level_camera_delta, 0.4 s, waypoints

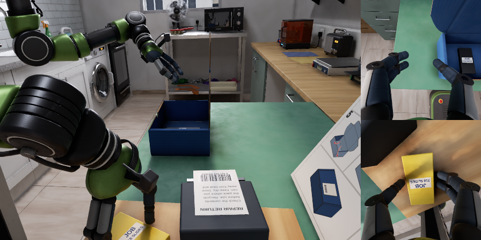R -93 325 317, 13 99 -9, -54 0 -84, 66, tips 0 -42 146, 12 41 147, -12 41 146. L -26 210 910, 66 74 -7, -17 6 -98, 50, tips 0 34 145, 12 -33 146, -12 -33 147. Base. Camera 351, -2 38 92, 100 5 0

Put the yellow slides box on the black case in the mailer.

R500500500500500500471t500519497i500484498m500484498 L500500500500500500501t500500500i500500500m500500500 B500500500
